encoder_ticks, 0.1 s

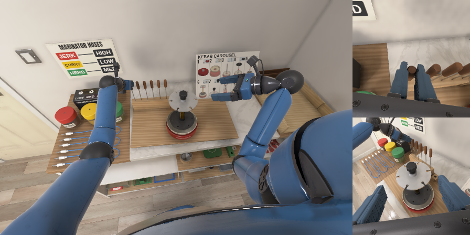R joints 44 21 128 73 -114 146, 476 -331 1278, 62 61 -49, 70 -71 0, 94. L joints -12 46 55 14 -54 161, 820 12 1105, 66 -34 -67, -46 -89 -1, 15. Torso joints 793. Base. Camera 100 -24 1709, 56 -19 -81, -32 -95 0
2554,2290,3505,2884,748,3708,94,1909,2572,2670,2204,1432,3883,15,793,0,0,2048

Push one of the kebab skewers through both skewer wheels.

2554,2290,3506,2884,748,3708,94,1910,2574,2688,2201,1412,3888,7,793,0,0,2048
